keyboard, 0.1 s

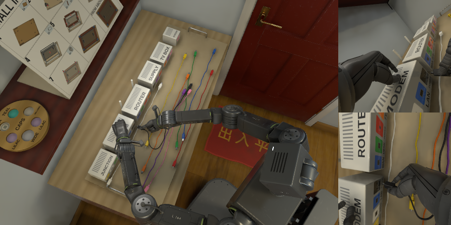R -101 1348 521, -88 40 -27, 24 85 47, 3, tips 14 28 105, 14 50 106, 5 38 53, -9 36 47, -18 35 43. L -195 1288 511, -14 88 46, 26 48 -84, 0, tips 12 -31 104, 13 -51 106, 5 -37 63, -8 -34 55, -18 -33 50. Base. Camera 1397, 3 91 41, 100 -3 0

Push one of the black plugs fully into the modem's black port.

R> a3 q1 x3 L> z29
